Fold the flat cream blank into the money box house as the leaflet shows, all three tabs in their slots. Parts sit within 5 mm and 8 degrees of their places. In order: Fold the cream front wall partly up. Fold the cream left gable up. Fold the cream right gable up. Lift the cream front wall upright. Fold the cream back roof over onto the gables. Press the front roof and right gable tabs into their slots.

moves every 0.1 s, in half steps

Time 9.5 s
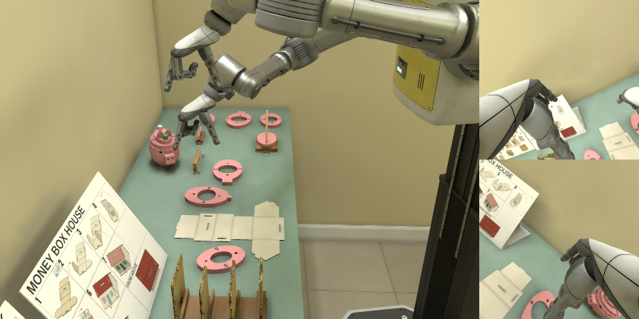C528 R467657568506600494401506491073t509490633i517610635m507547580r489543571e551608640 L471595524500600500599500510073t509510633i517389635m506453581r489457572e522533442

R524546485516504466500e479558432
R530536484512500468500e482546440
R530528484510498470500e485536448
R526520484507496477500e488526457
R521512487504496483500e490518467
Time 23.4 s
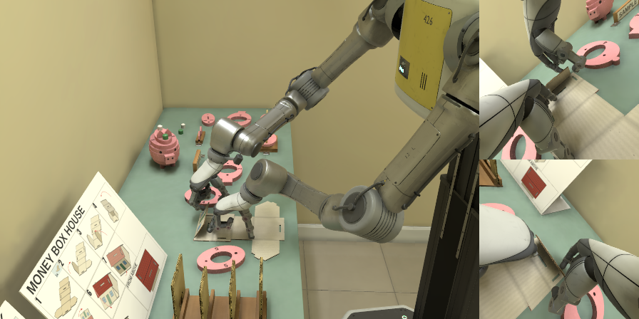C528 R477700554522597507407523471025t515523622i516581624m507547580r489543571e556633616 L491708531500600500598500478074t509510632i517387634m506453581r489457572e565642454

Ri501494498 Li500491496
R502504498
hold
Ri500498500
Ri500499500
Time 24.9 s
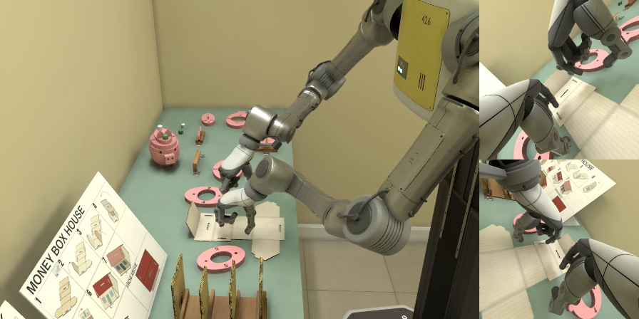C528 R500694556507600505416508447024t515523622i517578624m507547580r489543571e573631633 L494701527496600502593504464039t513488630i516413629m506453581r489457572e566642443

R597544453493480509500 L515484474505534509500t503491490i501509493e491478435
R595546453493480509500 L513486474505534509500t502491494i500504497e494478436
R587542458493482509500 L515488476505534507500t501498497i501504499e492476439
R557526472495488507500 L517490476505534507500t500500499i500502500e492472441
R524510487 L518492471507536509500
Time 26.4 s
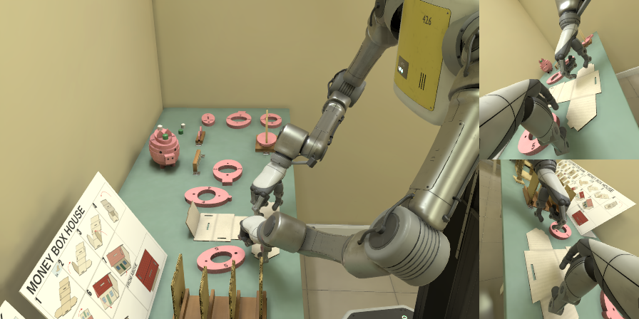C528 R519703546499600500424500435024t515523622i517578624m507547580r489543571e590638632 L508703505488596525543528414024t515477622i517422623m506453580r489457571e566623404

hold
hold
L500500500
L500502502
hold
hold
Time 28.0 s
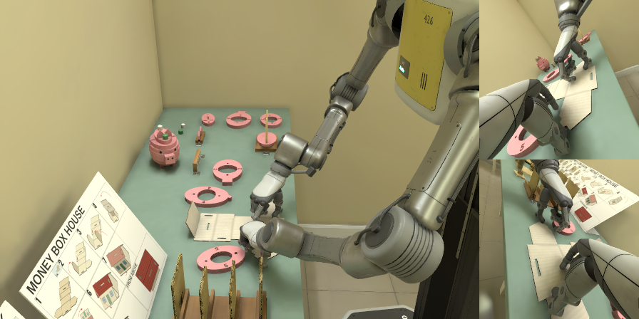C528 R518710546499600500424499435024t515521621i517577622m507547580r489543571e591640629 L508709507489596524542527413024t515477621i517422623m506453580r489457571e565626409

Rt500503501i500499501 L507504519
Rt500507500i500494500m500500497r500500497
Rt500511499i501490498 L503502510
Rt500511499m500500496r500500497 L505496507
Rt500506500i500497500m500500497r500500497 L505488507t500497501
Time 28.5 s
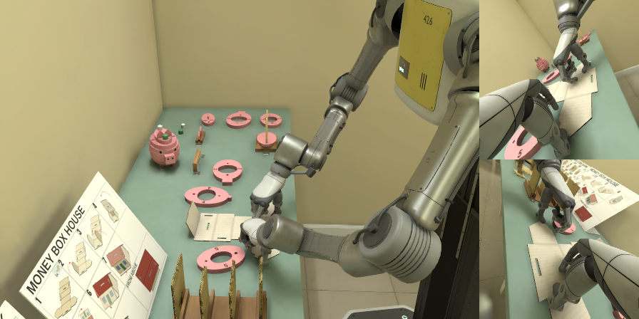C528 R518711546499600500423499436013t516529619i519569620m507547576r489543568e591640628 L508708509489596524542527413027t515480623i517422623m506453580r489457571e565627410

Rt499501502i499503502m500500497r500500497 L505480509
Rt499498503i499505503m500500497r500500497 L504472512t501495500
R504512501i499506503m500500497r500501497 L504466516t501494499
Rt499496502i499507503 L505462520t502492498
Rm500501500r500501500 L505458526t502490498
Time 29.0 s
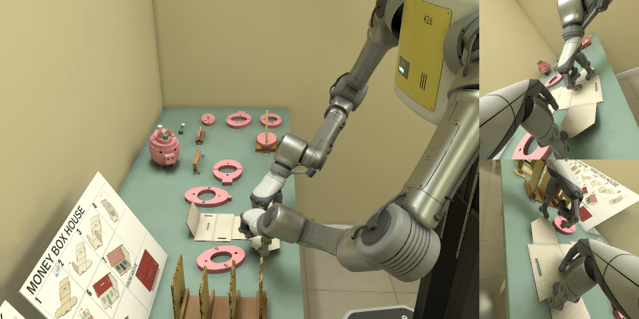C528 R518711546499600500424500436013t516529619i519570620m507547572r489544563e591640629 L508701511488596524542527413030t514484623i517422623m506453580r489457571e563625409

Rt499495502m500500502r500500502 L506458531t502488498
Ri499507503m500500503r500500503 L507460539t502487498
Rm500499503r500500503 L508464545t503486498
Ri498507503m500500503r500500503 L508472549t502486498
L507480552t502487499
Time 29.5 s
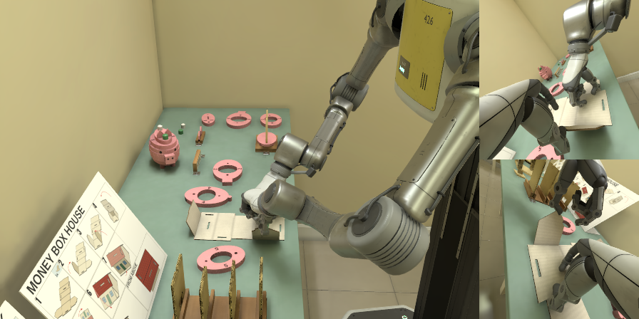C528 R518711546499600500424499436015t516527619i518571620m507547576r489544568e591640628 L509691520488596524542527413020t516474620i517422623m506453580r489457571e559622410

Rm500500502r500499502 L505490552
Rt499496503i499507503 L502494544t500496502
L499490524t500501503
Rm500500501 L496484503t499505503
L496476486t499507503
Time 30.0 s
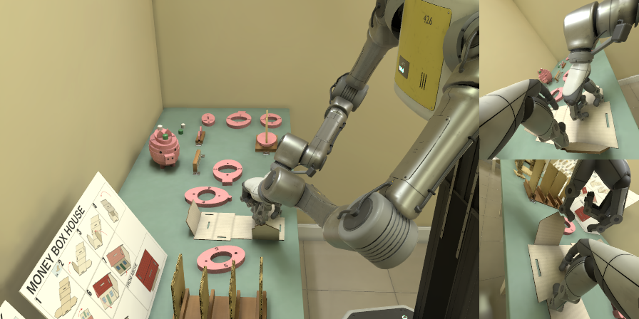C528 R518711546499600500423499436015t516527620i518571620m507547578r489543569e591641628 L510687527488596525542527413016t516470622i517422623m506453580r489457571e557623415

Rr500500501 L501474476t499507501e495476474
L522482453t499506500e516480454
L545494430e540484434
L558506418500504498500
L556514416497510496500
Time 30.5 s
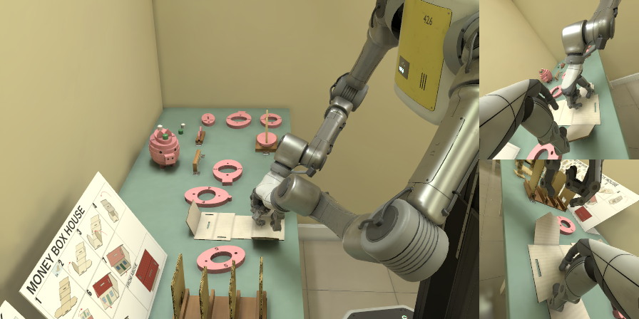C528 R518711546499600500423499436016t516527620i518572620m507547578r489543570e591641629 L518685512489596525541527413023t515477622i517422623m506453580r489457571e563618402

L550526421495522493500
L543536426494530489500
L539540428494532485500
L536540433494530485500
L522524455495520491500
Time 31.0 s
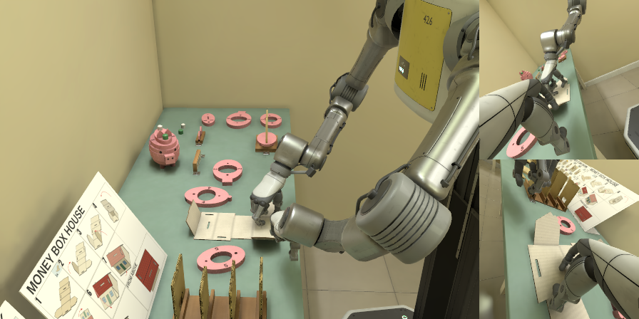C528 R518711546499600500423499436016t516527620i518572620m507547578r489543570e591640629 L529694493503598521521520404024t515477622i517422623m506453580r489457571e557601393

hold
hold
L500500502
hold
hold
Lt500497501i500496502m500500501
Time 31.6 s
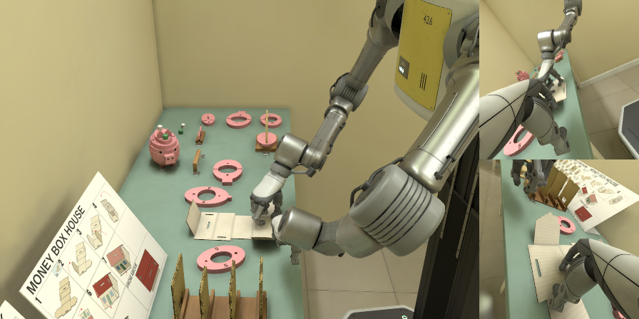C528 R518711546499600500423499436016t516527620i518572620m507547578r489543570e591640629 L530695492505598520519519404024t515477622i517422623m506453580r489457571e555598393

Lt503482504i500478505m500501516r500501508
Lt508453500i503452500m498469549r499492536
Lt513432485i508438486m497412547r495447557
Lt512440476i510453481m499391514r493399533
Lt507465480i509477485m501420484r494402498
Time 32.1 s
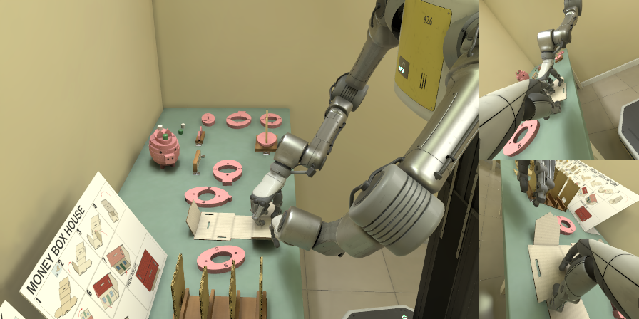C528 R518711546499600500423499436016t516527620i518572620m507547578r489543570e591640629 L530695492505598520519519404031t526412615i524356615m504373634r484404631e554598393

Lt504485488i505491491m501467481r497444479
Lt501495496i502497497m500494495
Lt500499497i502506506m500521512r500507505
Lt499507501i502518515m500582515r503558520
Lt498513501i503523518m501610474r507603492
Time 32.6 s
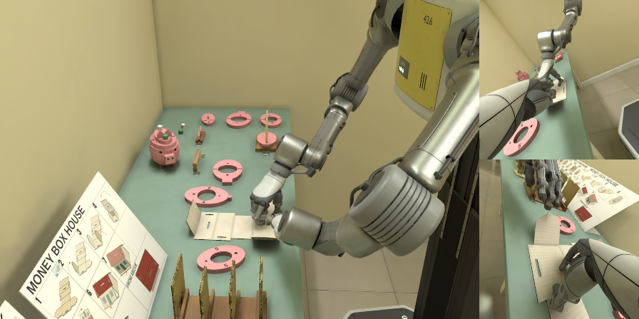C528 R518711546499600500423499436016t516527620i518572620m507547578r489543570e591640629 L530695492505598520519519404017t530398603i530356615m505374633r482368623e554598393

Lt498515500i501524515m501583437r507593448
Lt498511501m501532442r505548439
Lt499505499i500509504
Lt500502499
Lt500501499r500499494
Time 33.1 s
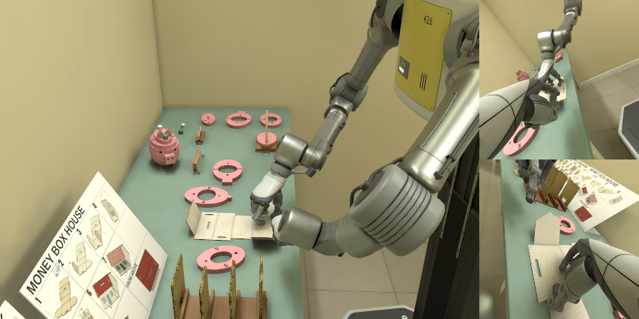C528 R518711546499600500423499436016t516527620i518572620m507547578r489543570e591640629 L530695492505598520519519404000t527413602i531380630m506457572r489461569e555598393

L498522502498504500500t500502501m500500497
L493560505496506499500r500499496
L486578518494510499500t500501500
L483562537494512499500
L484536550494510499500
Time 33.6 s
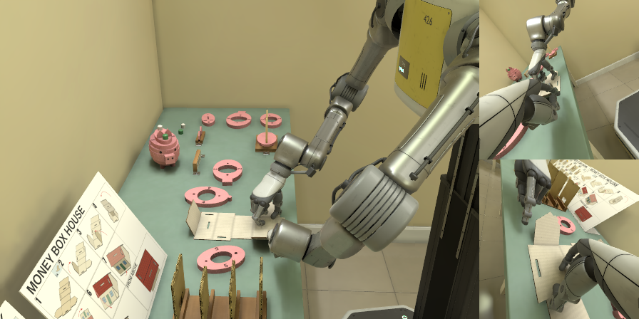C528 R518711546499600500423499436016t516527620i518572621m507547578r489543570e591640629 L527708496507598517513516402000t527414602i531381631m505456571r489460563e548603404

L491516556496506501500
L499504553498500500500
L502498548500496500500
L508498545500488500500
L510500543500478502500
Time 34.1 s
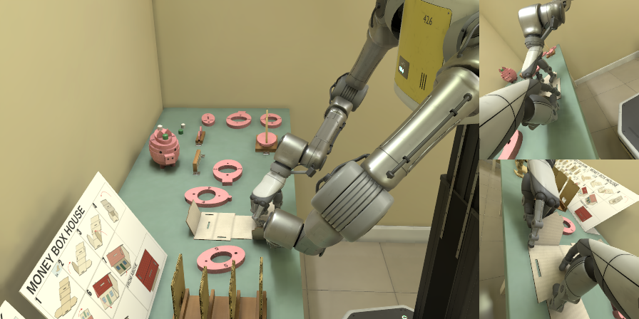C528 R518711546499600500424499436016t516527620i518572621m507547578r489543570e591640628 L527710509507599515514514402000t527414601i531381631m505457570r489460563e545608413

L513500537500468502500
L512500527500462502500m501500498
L511500519500460500500
L508500515500460500500
L506502513498460502500m500500498
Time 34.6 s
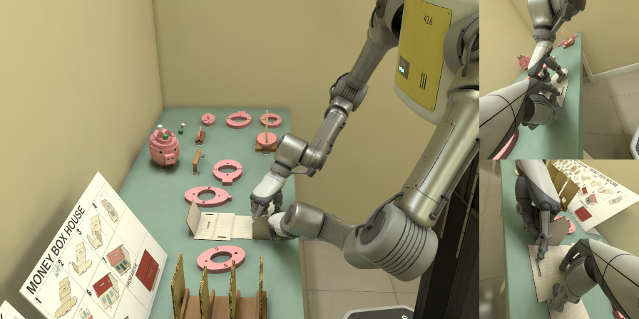C528 R518711546499600500423499436016t516527620i518572621m507547578r489543570e591640629 L529710516503599517544514411000t527414601i531381631m506456570r489460563e566628411

L504504514498460502500e589570521
L505506509500468502500e572554523
L506512501500482502500m501500498
L505518493
L507522491m501500498
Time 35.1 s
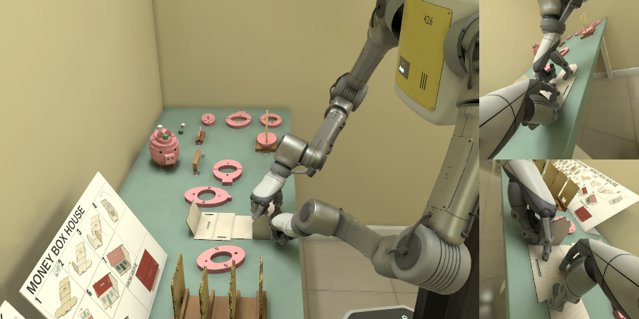C528 R518711546499600500424499436016t516527620i518572621m507547578r489543570e591641628 L530712518498599517563514423000t527414601i532379630m506456569r489460563e581639414

R505496507500498500500 L507520493i499502501
R504468518498496502500 L505516495
R503456536493490507500m500500501 Li498505502m500500498
R506468558487482512500i500502500m500500502r500500501 Li498506503
R507488572484476514500t500499500 Li498507503
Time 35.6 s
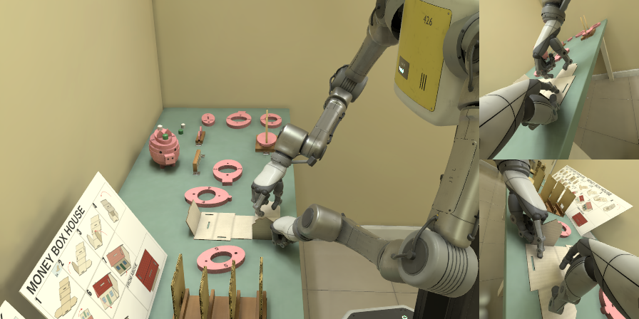C528 R519705552495600495429493430023t515523622i517578623m507547579r489543570e592634638 L530713517497598519562517424000t527414601i533375628m506456569r489460563e584641414

R508496576482472515500r500500501 Li498508504m500501498
R506498578480472515500 Li497510504
R504498578480474515500 Li497511505
R504500562485480512500 Li497512505
R504500532 Li497512505
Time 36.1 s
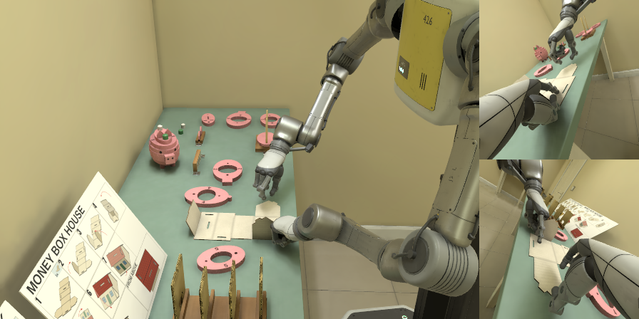C528 R520704571485596478448473419024t515523622i517579623m507547580r489543571e591616654 L530713517497598519562517424000t527415602i532376629m506457569r489460563e584641414

Li497514505
R502498498 Li497515505
Li497516506
Li497516506
R500502498 Li497517506
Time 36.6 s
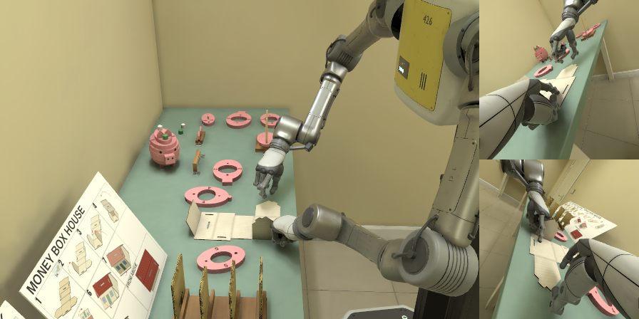C528 R520704572485596477449472419024t515523622i517579623m507547580r489543571e591614655 L530713517497598520562518424000t527415602i531378630m506457569r489460563e584641414

R499518496
R501532492
R501530492
R501520494 Li497517505m501500499
R501510496
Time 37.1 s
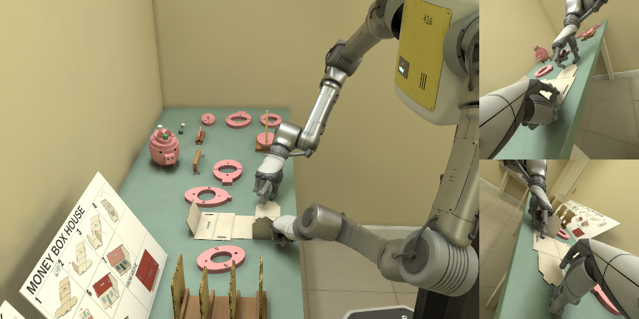C528 R520709570485596477449472418024t515523622i517579623m507547580r489543571e590618652 L530713518496598520562518424000t527415602i531378630m506457569r489460563e585641414

R501508496 Li497518505
R501508490 Li498519505m500500499
R500506484 Li498520505
R501506478t500500502
R501506480
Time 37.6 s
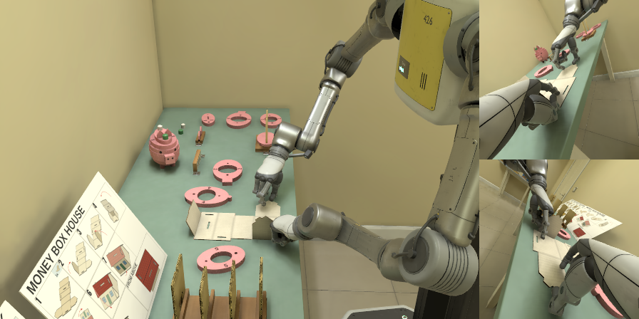C528 R519709569485596478449473418025t515522621i517579623m507547580r489543571e589619651 L530713518496598520562518424000t527415602i531380630m506456569r489460563e584641414

R502506484 Li497520506
R502504488t500503502
R503496490 Li497520506
R503488490t501504501 Li497521506
R501480490t501505500
